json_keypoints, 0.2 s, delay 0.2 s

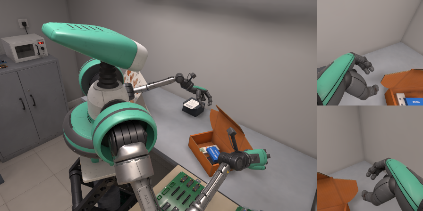R 542 -275 227, 53 51 -67, 82 -50 27, 36, tips 15 21 124, 24 72 125, 6 73 125, -10 41 65, -21 39 60. L 605 155 203, 10 -69 -72, -99 -15 0, 36, tips 15 -22 124, 24 -72 125, 6 -72 125, -10 -40 66, -21 -39 60. Base. Camera -92 -680 843, 36 76 -54, 92 -39 5
{"right": {"points": [478.1, -336.4, 307.8, 519.3, -260.9, 219.5, 565.3, -289.1, 234.6], "thumb": [15.0, 21.4, 124.2], "index": [23.9, 72.1, 125.5], "middle": [6.0, 72.6, 124.8], "ring": [-9.6, 40.7, 65.5], "little": [-21.4, 38.9, 59.8]}, "left": {"points": [592.8, 237.2, 289.5, 577.5, 150.5, 203.2, 632.6, 158.9, 203.1], "thumb": [14.9, -21.5, 124.3], "index": [23.6, -72.2, 125.2], "middle": [6.5, -72.4, 125.1], "ring": [-10.1, -40.0, 66.5], "little": [-21.4, -39.2, 59.9]}, "base": [0.0, 0.0, 0.000]}

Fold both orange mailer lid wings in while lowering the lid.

{"right": {"points": [567.3, -365.0, 286.5, 563.7, -277.0, 200.2, 618.4, -291.3, 201.9], "thumb": [15.0, 21.3, 124.2], "index": [23.9, 72.5, 125.5], "middle": [6.5, 71.9, 124.7], "ring": [-9.6, 40.7, 64.7], "little": [-21.4, 38.9, 59.6]}, "left": {"points": [593.3, 237.4, 289.5, 577.9, 150.7, 203.2, 633.2, 159.1, 203.1], "thumb": [14.8, -21.3, 124.3], "index": [23.8, -71.6, 125.1], "middle": [6.4, -72.5, 125.2], "ring": [-10.2, -40.0, 66.7], "little": [-20.5, -39.3, 59.4]}, "base": [-0.1, 0.0, 0.000]}
